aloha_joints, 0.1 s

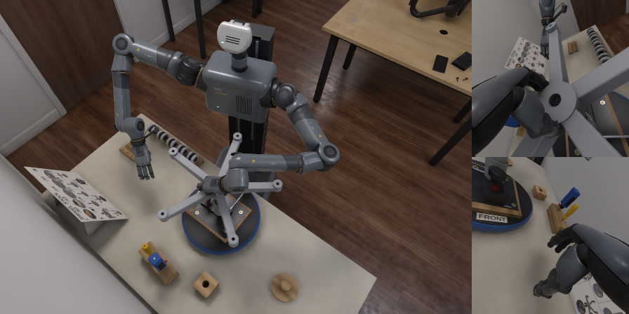R joints 108 112 -147 118 -68 14 146, 424 -318 202, 0 0 -100, 87 50 0, 77, tips 17 0 124, 28 93 125, 6 93 124, -17 94 121. L joints 58 60 -48 117 102 -68 -23, 492 47 333, -7 -1 -100, -5 100 0, 65, tips 16 -6 123, 27 -82 125, 6 -93 124, -14 -43 57. Torso joints 611. Base. Camera 1021 330 1516, -50 -18 -84, -33 94 -1
[1.018, 1.046, -0.829, 2.036, 1.787, -1.190, -0.396, 0.67, 0.016, -0.006, 0.123, 0.027, -0.082, 0.125, 0.006, -0.093, 0.124, -0.014, -0.043, 0.057, 1.887, 1.955, -2.573, 2.066, -1.182, 0.253, 2.556, 0.80, 0.017, 0.000, 0.124, 0.028, 0.093, 0.125, 0.006, 0.093, 0.124, -0.017, 0.094, 0.121, 0.611, 0.000, 0.000, 0.000]

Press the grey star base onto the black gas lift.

[1.030, 1.058, -0.820, 2.044, 1.806, -1.199, -0.392, 0.52, 0.022, -0.060, 0.107, 0.025, -0.056, 0.119, 0.006, -0.064, 0.119, -0.013, -0.043, 0.057, 1.888, 1.965, -2.571, 2.072, -1.202, 0.256, 2.569, 0.80, 0.016, 0.000, 0.124, 0.028, 0.094, 0.125, 0.006, 0.093, 0.124, -0.017, 0.094, 0.121, 0.612, 0.000, 0.000, 0.000]
